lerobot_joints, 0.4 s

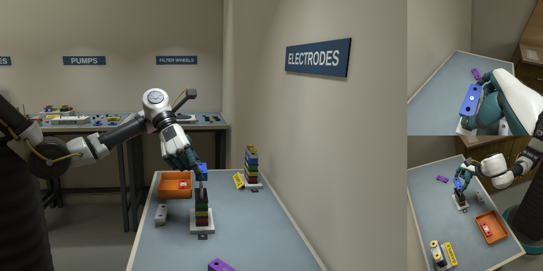R joints 28 3 83 -44 -98 115, 525 -392 156, 47 -24 -85, -45 -89 0, 46, tips 15 4 124, 15 86 125, 6 45 63, -10 43 56, -22 41 51. Torso joints 441. Base. Camera 196 -998 432, 48 84 -26, 87 -49 0
{"j1.pos": 27.6, "j2.pos": 3.1, "j3.pos": 83.1, "j4.pos": -44.5, "j5.pos": -97.5, "j6.pos": 115.2, "grip.pos": 48, "thumb_x.pos": 14.9, "thumb_y.pos": 4.1, "thumb_z.pos": 124.4, "index_x.pos": 14.9, "index_y.pos": 85.7, "index_z.pos": 125.3, "middle_x.pos": 6.3, "middle_y.pos": 45.0, "middle_z.pos": 63.0, "ring_x.pos": -10.0, "ring_y.pos": 43.3, "ring_z.pos": 55.8, "little_x.pos": -21.8, "little_y.pos": 41.4, "little_z.pos": 51.2, "t1.pos": 440.7, "forward.pos": 0.0, "left.pos": 0.0, "turn_left.pos": 0.0}

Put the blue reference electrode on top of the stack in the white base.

{"j1.pos": 27.2, "j2.pos": 3.1, "j3.pos": 82.8, "j4.pos": -44.4, "j5.pos": -97.1, "j6.pos": 115.6, "grip.pos": 32, "thumb_x.pos": 15.7, "thumb_y.pos": 20.1, "thumb_z.pos": 124.3, "index_x.pos": 16.0, "index_y.pos": 70.5, "index_z.pos": 124.3, "middle_x.pos": 6.3, "middle_y.pos": 45.1, "middle_z.pos": 63.0, "ring_x.pos": -10.1, "ring_y.pos": 43.5, "ring_z.pos": 55.5, "little_x.pos": -21.4, "little_y.pos": 41.5, "little_z.pos": 51.3, "t1.pos": 440.7, "forward.pos": 0.0, "left.pos": -0.1, "turn_left.pos": 0.0}
